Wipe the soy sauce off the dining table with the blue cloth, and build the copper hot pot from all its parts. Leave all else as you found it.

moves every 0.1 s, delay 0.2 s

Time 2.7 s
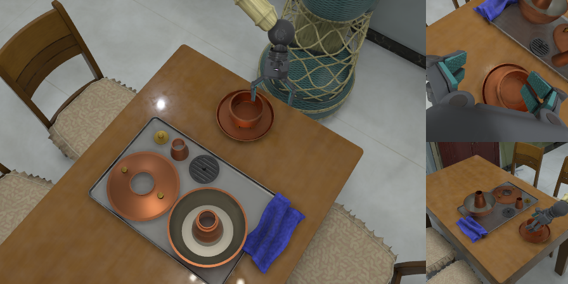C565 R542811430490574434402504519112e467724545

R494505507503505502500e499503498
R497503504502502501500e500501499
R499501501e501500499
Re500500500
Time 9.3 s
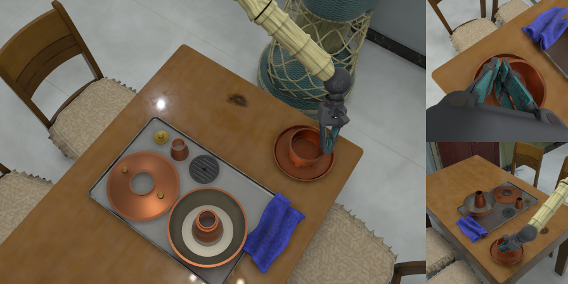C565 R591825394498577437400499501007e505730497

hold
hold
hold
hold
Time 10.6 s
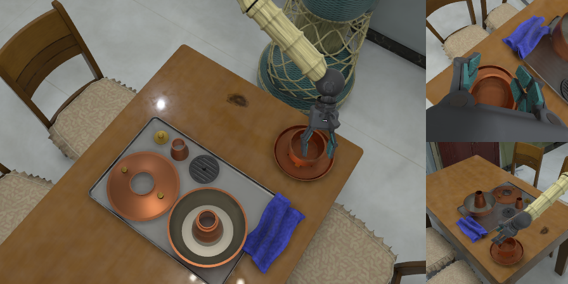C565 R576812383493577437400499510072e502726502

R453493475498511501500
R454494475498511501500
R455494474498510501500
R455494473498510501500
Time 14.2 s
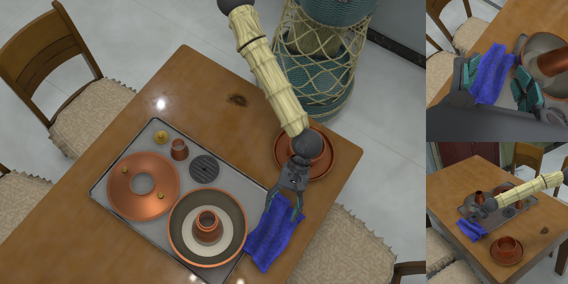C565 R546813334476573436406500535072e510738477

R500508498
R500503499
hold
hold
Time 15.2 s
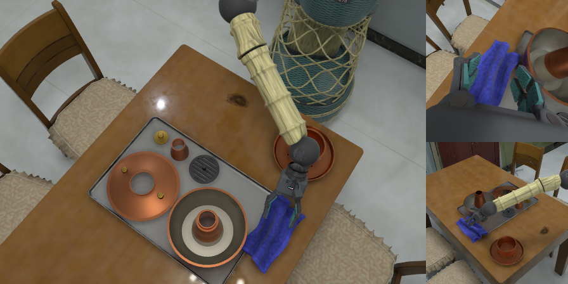C565 R546820332476573436406500535072e512744474

R495526487
R496524488
R497519492
R499513496
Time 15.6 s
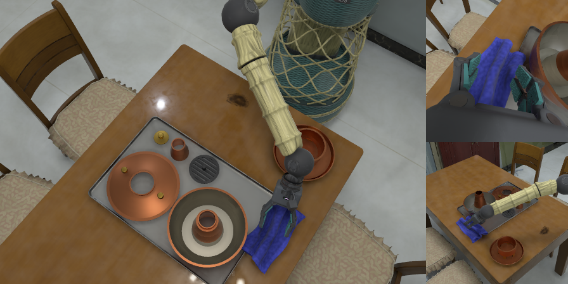C565 R543830326476574436406500535072e515752470

R500507498
R501504499
hold
hold
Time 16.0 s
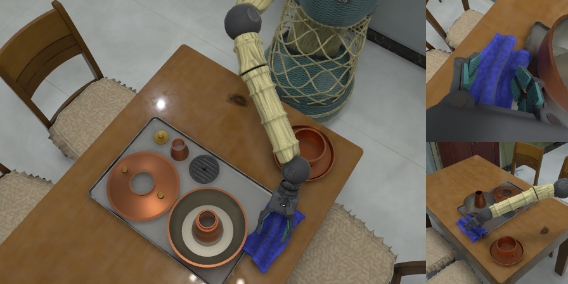C565 R542837324476573436407501535072e517756468

R500499501500500500460
R500500501500500500460
R500500500500500500460
R500500500500500500460
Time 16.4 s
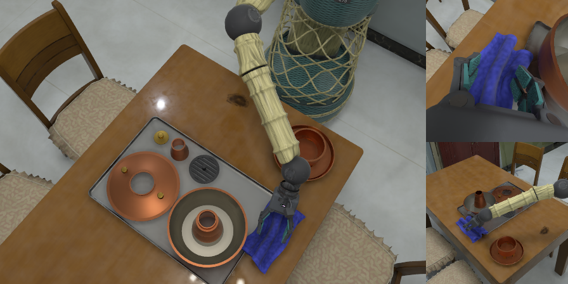C565 R543837324476573436406500535072e517757468

R501500500500500500490
R500500500500500500491
R500499500500500500490
R500500500500500500490
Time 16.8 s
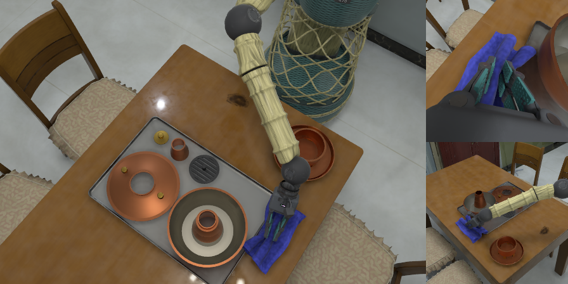C565 R542837324476573436406500535019e517757468

R501499500500500500495
R501500500500500500493
R500499500500500500493
R500500500500500500495
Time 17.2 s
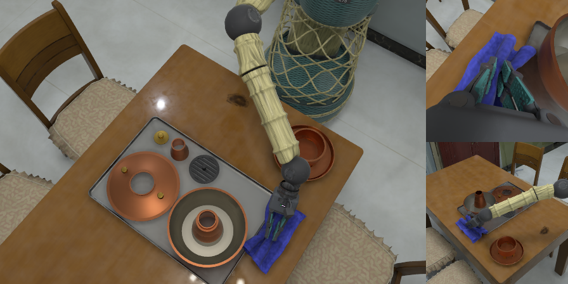C565 R542837324476573436406500535014e517757468

hold
hold
hold
hold
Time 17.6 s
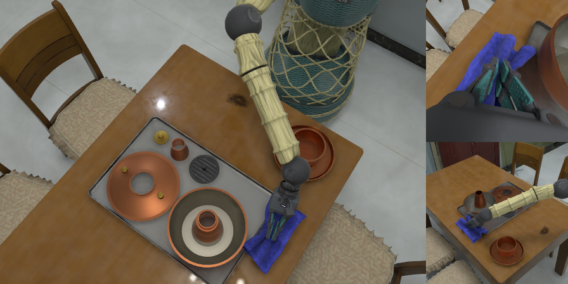C565 R543837324476573436406500535008e517757468

R500498501
R500490502
R500480503
R500472510
R499468518
R497470530
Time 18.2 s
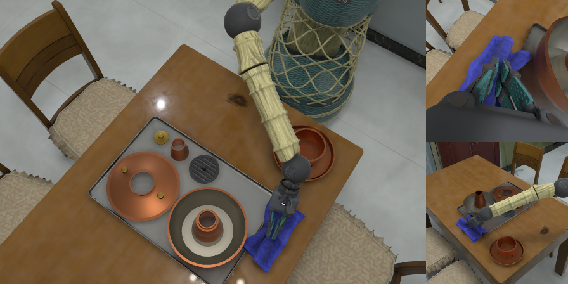C565 R542833324476573436407500535008e516754469

R497475540501500499500
R496483547502500499500
R495489551
R494494553502501499500
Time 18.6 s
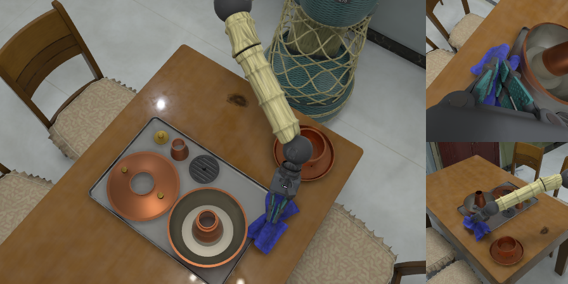C565 R542821336476573436406500535008e506742477

R493497553503501499500
R493499553
R493500553503501499500
R491500553
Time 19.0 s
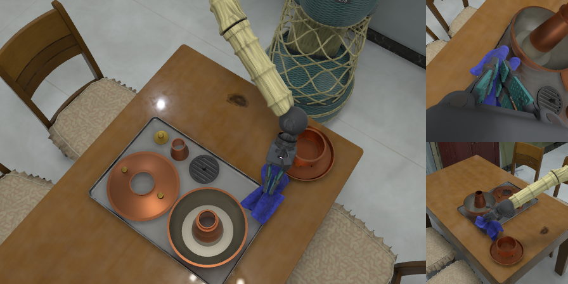C565 R539817359476575438407500536008e493733491

R490501553503500499500
R490502553
R490502553502501499500e472500536
R489503553503501499500e473502536
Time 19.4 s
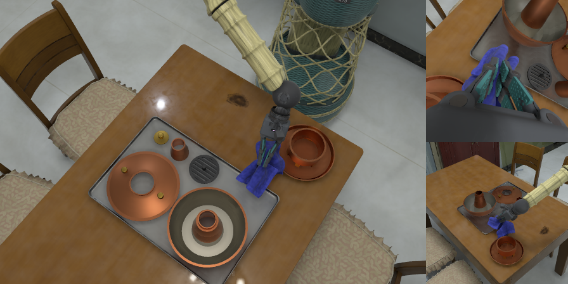C565 R535817381477576440407500536008e481728506

R490505552e474503536
R491506552502501499500
R492508553502501499500
R493510553
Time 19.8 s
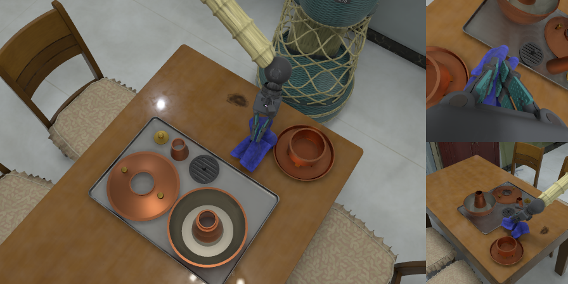C565 R531818404477578442407500537008e469729521

R494513552502500499500
R494518550
R496522546502501500500
R497527538502501500500
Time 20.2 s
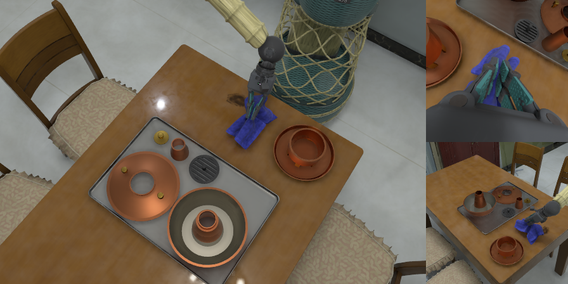C565 R527822427478579443407501537008e459732537

R498529527
R499526515
R500520507
R501511503
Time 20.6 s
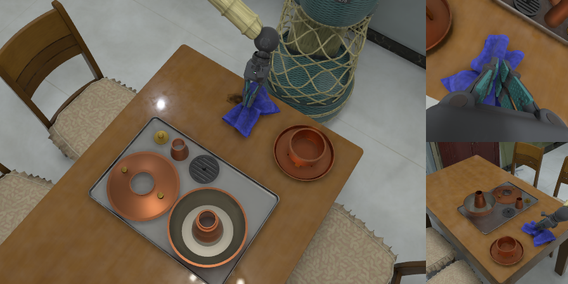C565 R526833443478580444407500537008e453740546

hold
hold
hold
hold
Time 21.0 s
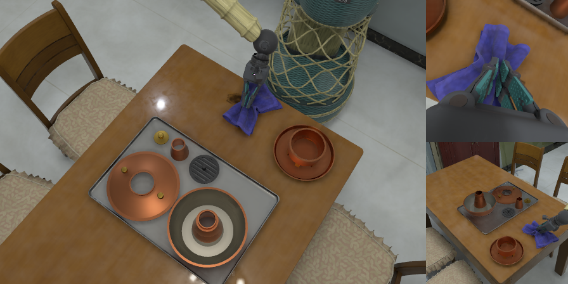C565 R526838445478580445407500538008e452742545

hold
R500501499
R500502499
hold
R498502501
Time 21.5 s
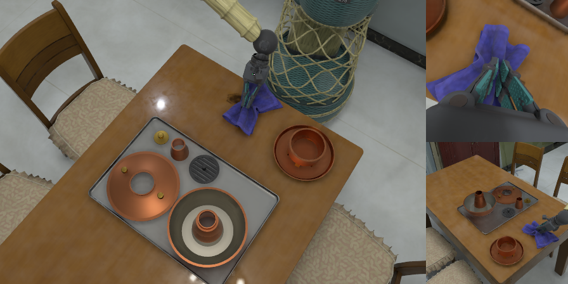C565 R526838445478580445407500538008e452742545

R490502504
R481502508
R475502511
R472502512
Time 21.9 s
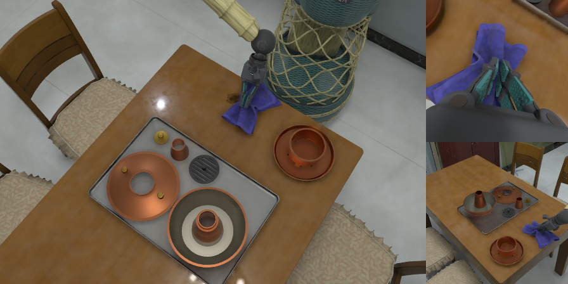C565 R523839446478580445407500538008e452743547

R471502512501500500500
R474501514
R484502519
R497502519
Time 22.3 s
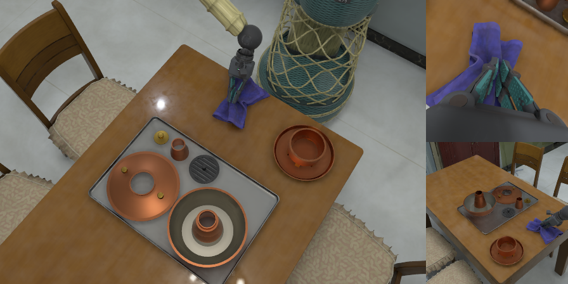C565 R511839451478581445407501537008e446749563

R513502509
R524501498
R529502491
R529502489
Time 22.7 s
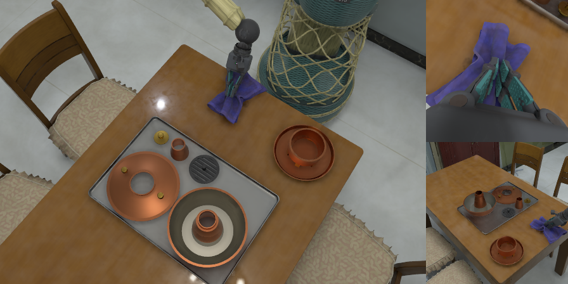C565 R512839457478580445407500537008e444753570

R529501488
R526501485
R518501480
R505502479
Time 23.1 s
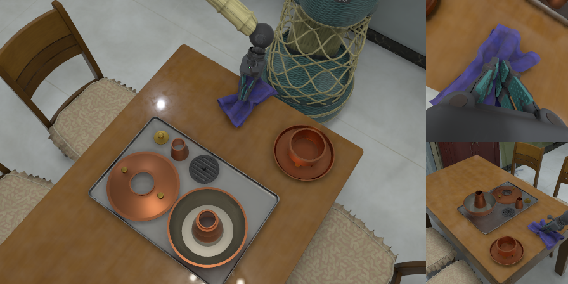C565 R524839452478581445407500538008e449745553

R489502486
R477502497
R472502506
R471502510
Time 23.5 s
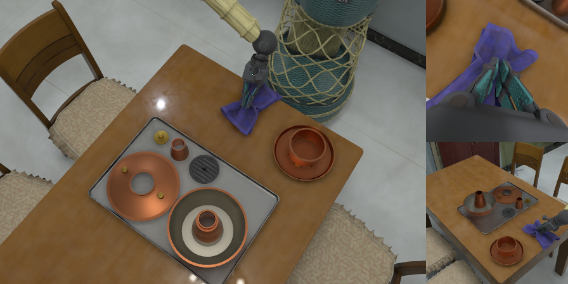C565 R524839446478581446407500537008e453741545

R472502511
R473502513
R479502517
R489502518
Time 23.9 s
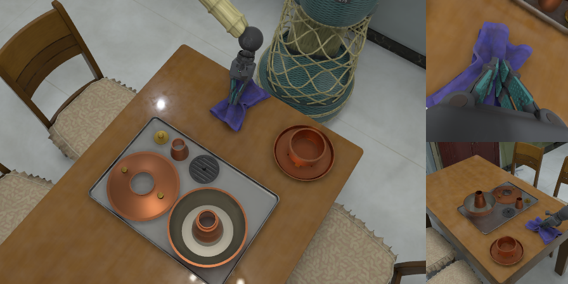C565 R512839450479581445407501537008e447747560

R507502511
R522502501
R528502493
R529502489
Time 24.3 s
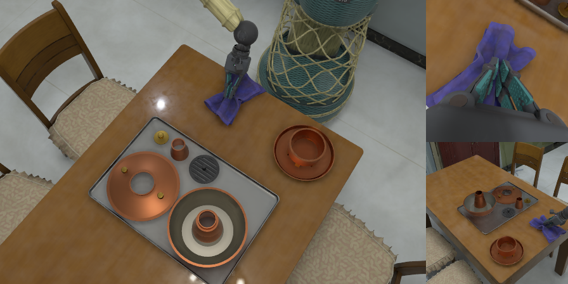C565 R511839456478581445407500537008e444752570

R529502488
R528502488
R524502489
R518502492
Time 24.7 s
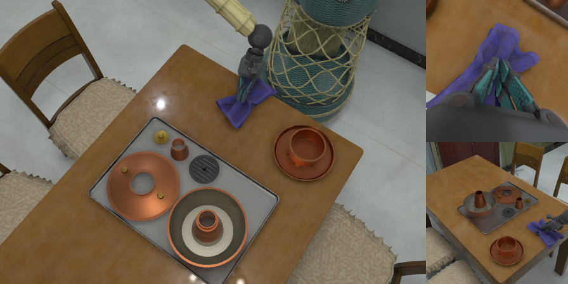C565 R523839451478581445407500538008e449744554

R509502496
hold
hold
hold
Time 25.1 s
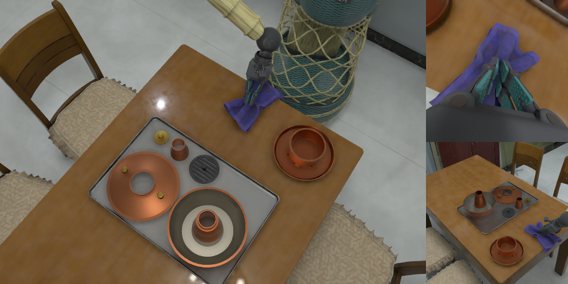C565 R529839449478581445407500538008e454740544

R501491498
R502481495
R503472489
R504467480499500500500
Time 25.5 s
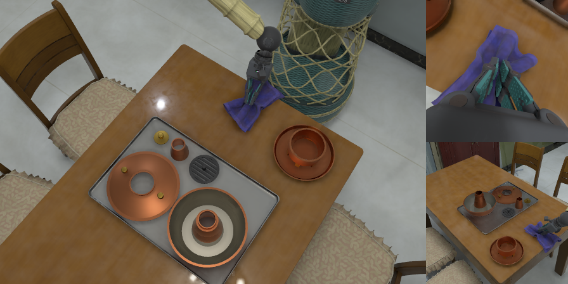C565 R529837448478581445407500537008e453740544

R506468468
R508473458499499500500
R509480451498498501500
R509486448
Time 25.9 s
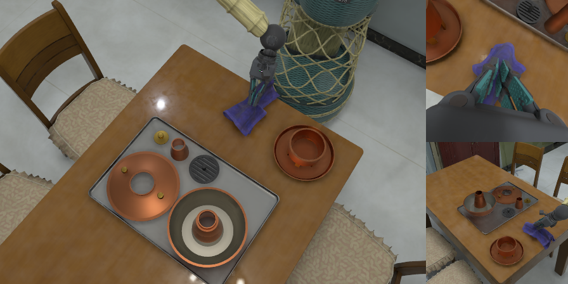C565 R531824438478580445407500537008e457732542

R508491447498499500500
R508494446498499500500
R507495445498498501500
R506496445498498501500e521503466
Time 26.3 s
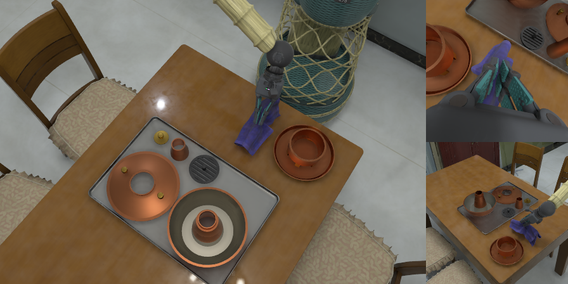C565 R535818415479579443407500536008e467725528

R506496445497498500500
R504497445497498500500
R504497445497498501500
R504498445
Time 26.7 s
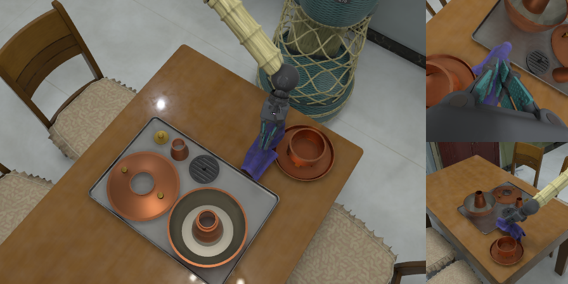C565 R537817391479578441406500533008e477725513

R504500446498498500500
R504501445497498500500
R505504446497498501500
R506507446497498501500
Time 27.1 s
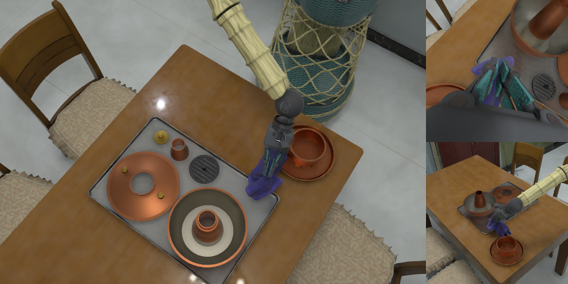C565 R539816367480577439405500531008e488728498

R507510446
R507513447498499501500
R509518449497498501500
R510523452
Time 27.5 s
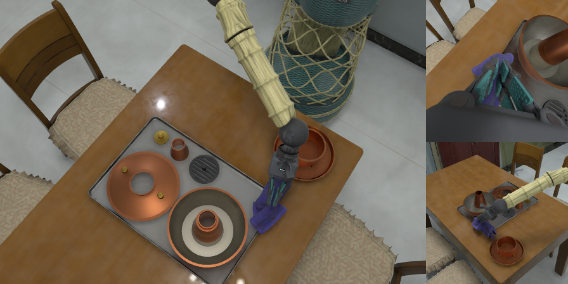C565 R542819343481575437405500530008e500736484

R508528461
R505532471498499501500
R503528483
R501521493
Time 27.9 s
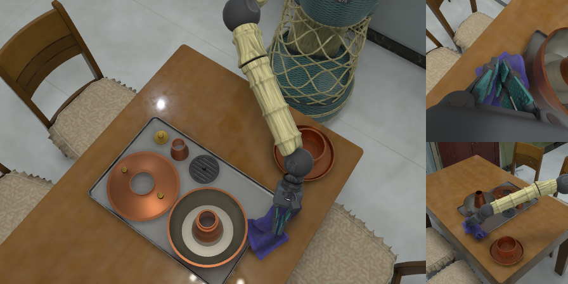C565 R546830324481574435404500528008e515749471

R499511498
hold
R500502501
hold
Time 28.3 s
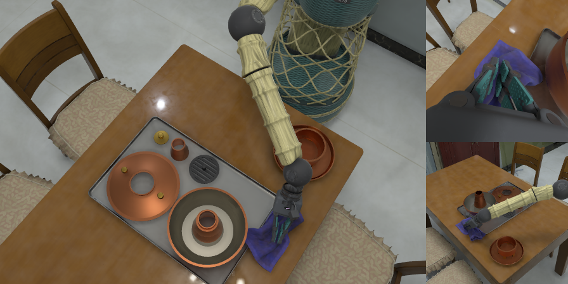C565 R546837321481573434404500528008e519756467

hold
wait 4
R500501500500499500540
R500501500500499500540
R500500500500500500540
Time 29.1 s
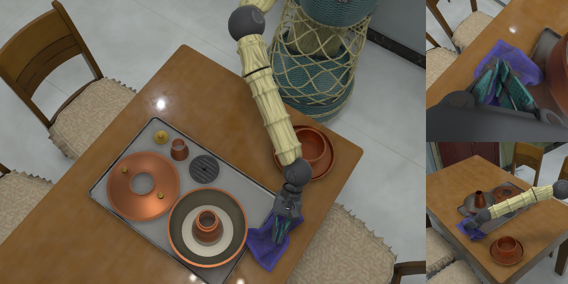C565 R547837321481573434404500528008e519757467

R500500500500500500530
hold
hold
hold
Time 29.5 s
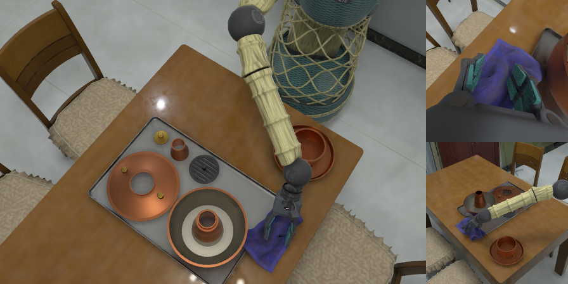C565 R547838321481573434404500528062e519757467

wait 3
R500499501
hold
R500499500
hold
hold
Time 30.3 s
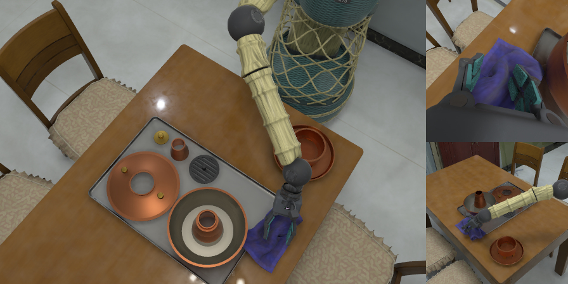C565 R546837321481573434404500527062e519757467

R501493507
R503485515
R505479527501499500500
R508478537502497499490
